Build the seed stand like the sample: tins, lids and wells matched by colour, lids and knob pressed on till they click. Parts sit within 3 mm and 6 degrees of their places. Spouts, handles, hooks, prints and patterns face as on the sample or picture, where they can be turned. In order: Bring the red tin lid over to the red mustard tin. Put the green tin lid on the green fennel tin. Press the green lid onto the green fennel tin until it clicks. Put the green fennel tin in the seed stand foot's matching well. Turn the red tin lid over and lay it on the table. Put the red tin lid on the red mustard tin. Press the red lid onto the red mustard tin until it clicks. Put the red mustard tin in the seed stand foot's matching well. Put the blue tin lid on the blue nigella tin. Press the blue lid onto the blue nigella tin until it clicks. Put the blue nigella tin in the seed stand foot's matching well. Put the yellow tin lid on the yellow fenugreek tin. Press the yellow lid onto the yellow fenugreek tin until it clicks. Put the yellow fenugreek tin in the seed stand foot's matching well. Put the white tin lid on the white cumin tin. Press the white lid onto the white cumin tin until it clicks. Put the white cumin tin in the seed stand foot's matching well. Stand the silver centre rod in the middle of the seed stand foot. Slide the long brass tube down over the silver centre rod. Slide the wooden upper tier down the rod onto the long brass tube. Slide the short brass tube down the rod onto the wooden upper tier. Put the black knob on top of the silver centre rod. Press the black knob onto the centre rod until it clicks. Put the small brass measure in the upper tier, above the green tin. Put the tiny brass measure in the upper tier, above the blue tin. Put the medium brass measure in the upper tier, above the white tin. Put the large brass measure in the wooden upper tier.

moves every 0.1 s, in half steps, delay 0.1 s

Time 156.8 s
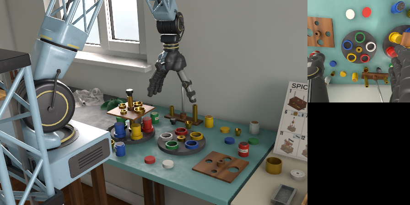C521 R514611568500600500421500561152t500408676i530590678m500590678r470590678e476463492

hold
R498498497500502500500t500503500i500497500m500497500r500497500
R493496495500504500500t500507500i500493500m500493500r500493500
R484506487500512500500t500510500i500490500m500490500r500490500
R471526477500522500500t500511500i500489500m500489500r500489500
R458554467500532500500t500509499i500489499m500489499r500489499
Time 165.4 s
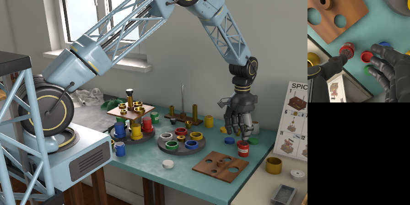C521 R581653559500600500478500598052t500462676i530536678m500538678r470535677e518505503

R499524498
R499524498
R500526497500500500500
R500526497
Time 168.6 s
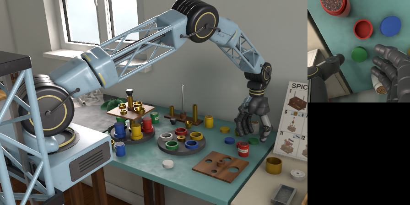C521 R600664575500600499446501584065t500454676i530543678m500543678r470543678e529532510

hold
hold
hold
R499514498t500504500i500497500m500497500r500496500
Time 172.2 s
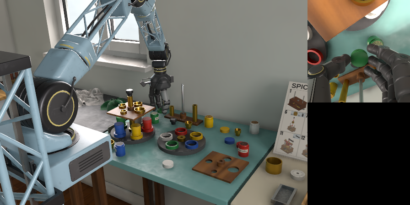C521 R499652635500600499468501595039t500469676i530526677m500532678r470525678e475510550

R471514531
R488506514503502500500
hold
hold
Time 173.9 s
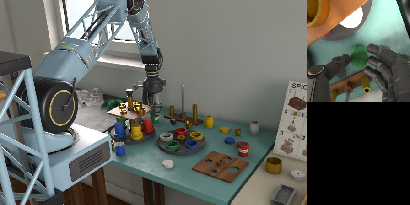C521 R494658640500600500470500595039t500469676i530526677m500532678r470525678e474515553

Rt500503500m500494499
R500502500t500501500m500498500
Rt500499500m500501500
R500500500i500501500r500501500
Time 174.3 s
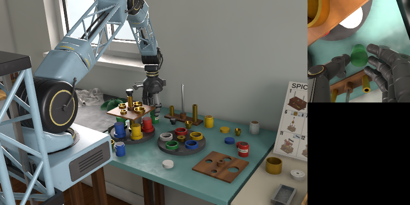C521 R493658640500600500470500595040t500468676i530526677m500532678r470525678e474515553

R500498500t500499500i500502500m500501500r500502500
R500494500t500499500m500501500
R500486500t500497500i500504500m500503500r500504500
R500476503t500493500i500507500m500506500r500509500
R496476514t500494500i500507501r500509501
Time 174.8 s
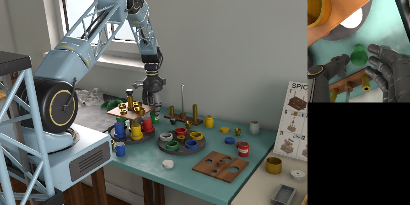C521 R493656640500600500470500595045t500466676i530529677m500534678r470528678e474514553

R491484527t500496500i500506501m500502500
R487494541
R486500544499500498500i500502500m500498500r500502500
R489508531
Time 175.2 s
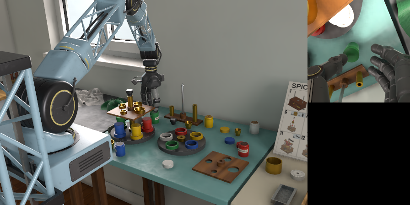C521 R491653647500600500470500595053t500462676i530536678m500538678r470535679e472515554

R496516514
R498522501
R502526499
R500534497
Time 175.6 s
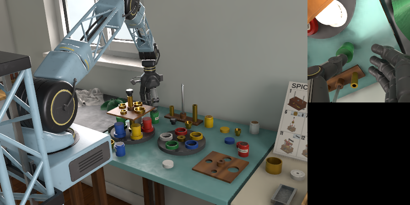C521 R491654649501600499470501595051t500462676i530536678m500537678r470537678e470519557

R500538497
R500538497t500499501
R502534499
R500522500t500498502
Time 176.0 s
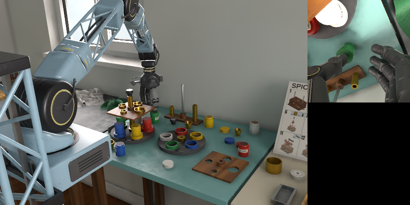C521 R491655649502600497470503595051t500462674i530536678m500537678r470537678e469521559

R500506500t500498503
R502494493
R507486479
R513486462
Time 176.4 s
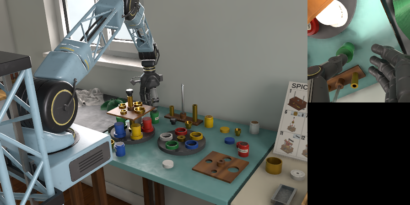C521 R491654649501600498470502595052t500461676i530536678m500537678r470537678e470520558

R515494455
R511512463t500500499
R507526479t500501499
R503534490
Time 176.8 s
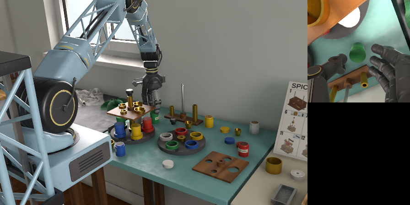C521 R493655641501600500470500595052t500461676i530536678m500537678r470537678e473514553

R500532497
R500518500
hold
hold
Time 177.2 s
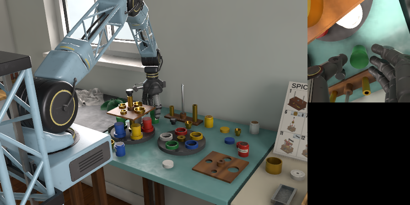C521 R493660641500600500470500595052t500461676i530536678m500537678r470537678e473516554

hold
R500488500500502500500
R500474500500510500500
R500458500500528500500
R500452500500548500500
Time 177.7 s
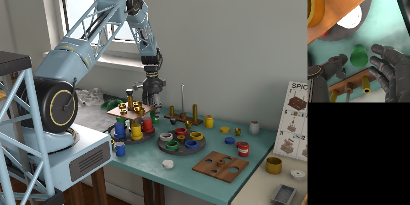C521 R493657640500600500472500596052t500461676i530536678m500537678r470537678e473515554

R500456500500568500500
R500466500500580500500
R500478500500586500500
R500484500500588500500
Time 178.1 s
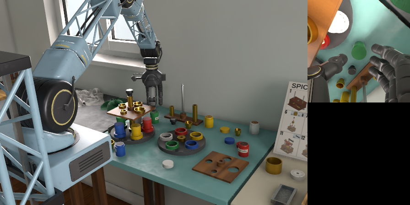C521 R493649641500600500516500599052t500461676i530536678m500537678r470537678e467509553

R500490500500588500500
R500494500500586500500
R500500500499586498500
R500502500499586498500
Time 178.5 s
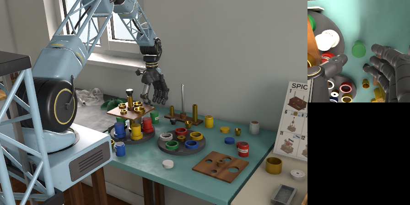C521 R493646641500600500571500570052t500461676i530537678m500537678r470537678e459508555

R497504500500588500500
R500508500500588500500
R502512499500586500500
R500518500500586497500
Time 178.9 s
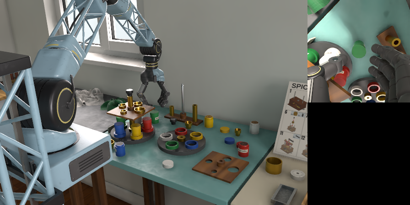C521 R493647641500600500599500515052t500461676i530537678m500537678r470537678e452509558

R500522500500586497500
R500528500500586500500
R500534500500578500500
R500540497500566500500
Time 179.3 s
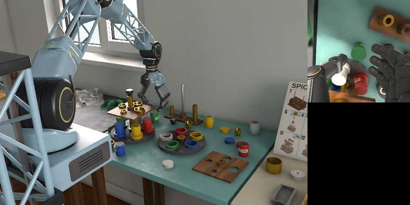C521 R493651641500600500589500455052t500461676i530537678m500537678r470537678e445513562

R500538500502544499500
R500532500502522499500
R500518500500508500500
hold
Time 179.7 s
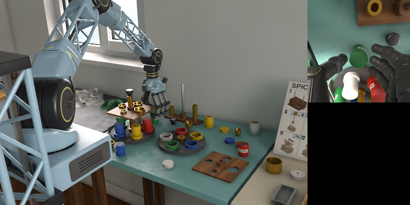C521 R493659641500600500569500427052t500461676i530537678m500537678r470537678e442519565

hold
hold
Rt500504500i500496500m500496500r500496500
R500498500t500506500i500493500m500492500r500492500
Ri500490500m500494500r500494500
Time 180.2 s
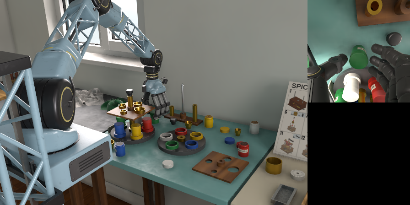C521 R493660641500600500568500427051t500462676i530536678m500536678r470536678e442519566

Rt500506500i500495500m500494500r500494500
Rt500502500i500495500m500499500r500495500
R502498499t500512496i500496498m500493498r500494498
R505488496500496500500t500524491i500489496m500486495r500488496
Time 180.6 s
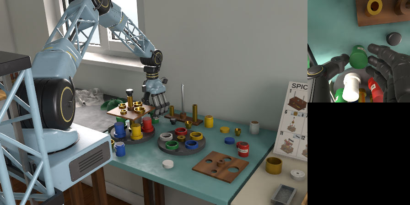C521 R493660641500600500568500427041t500467676i530528678m500531679r470529678e442519565

R509476493500488500500t500530487i500487495m500482494r500486495
R520466487500470500500t500523491i500491497r500491497
R533462477500450500500t500515496i500496500m500476494r500496500
R545464467500432500500t500512497i500499501m500477495r500501501
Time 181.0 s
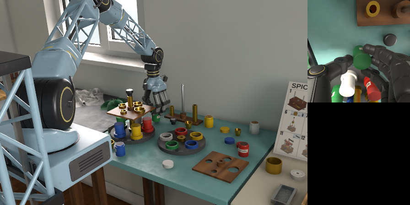C521 R495656639500600500575500434036t500477673i530517674m500537679r470516674e444516564

R550466460500420500500t500511497i500500501
R549472459500414500500t500509498i500502501m500481496r500502501
R545478457498414501500t500505498i500504501m500483496r500504501
R542484454498414501500t500503500i500505502m500484497r500505502
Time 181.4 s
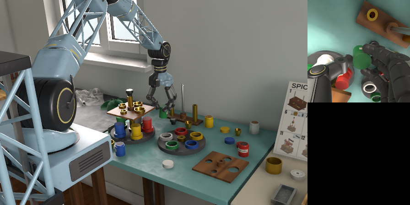C521 R505649632501600500598499482037t500476674i530516675m500536679r470516675e454508556

R540486453500414500500t500501499i500505501m500486497r500505501
R535486454500414500500t500502500i500504501r500504501
R531488452500414500500
R528490452500414500500t500505499m500486497
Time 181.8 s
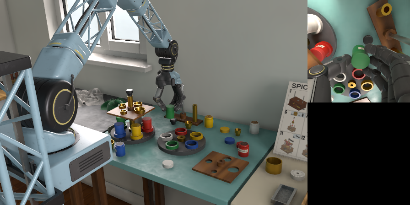C521 R513646622501600500591499542038t500471675i530522676m500533679r470522677e466501548

R526492449500414500500t500509498i500499500m500485497r500499500
R522492450498412501500t500510497
R519494449498412501500i500498500r500498500
R516498449500414500500
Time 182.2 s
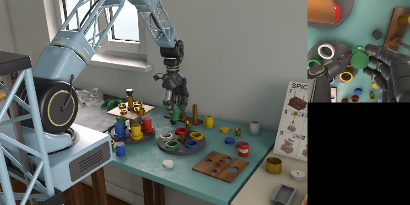C521 R518644612501600501549499587038t500471676i530522677m500532679r470522677e476496538

R512498447501414502500t500508498m500488497
R508498445501414502500t500507498
R505498445498414501500i500501500r500501500
R502500445500414500500t500505499m500489497
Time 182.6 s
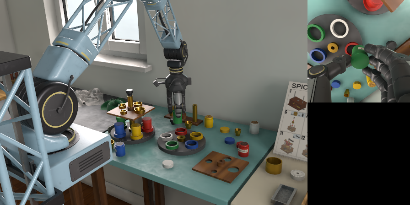C521 R520644602500600501489499599038t500471676i530521677m500532679r470521677e486492527

R498500446501412502500
R494502441500412503500i500501500
R492502442498414501500m500488497
R487504442498414501500r500501500
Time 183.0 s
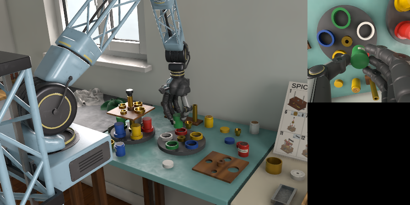C521 R520644590499600501432498574038t500470676i530522677m500532679r470522677e494489516

R484506441501414502500
R480508439501414502500
R478508441498416501500
R475510446498424501500
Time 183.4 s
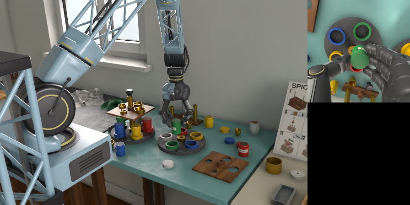C521 R517646578498600501402498521038t500470676i530522677m500532679r470522677e501488505

R478512453498434501500
R484512467500454500500t500507498m500487497r500499500
R489510480500472500500
R494506492498488501500
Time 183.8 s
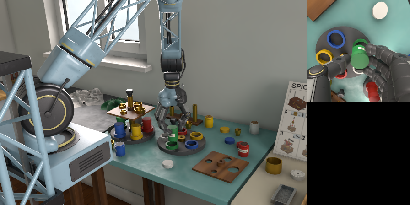C521 R512648568498600500404498472038t500470676i530522677m500532679r470522677e505487498

R499502496498496501500
hold
R500498500m500489497
hold
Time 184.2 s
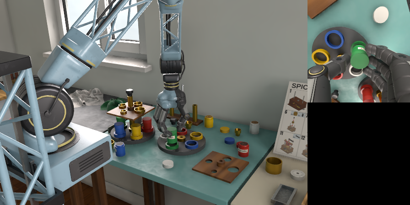C521 R512649567498600499405498468038t500470676i530522677m500532679r470522677e505488498

hold
R498502501500504500500t500506498m500488497r500501500
R500506503500508500500
R500510503
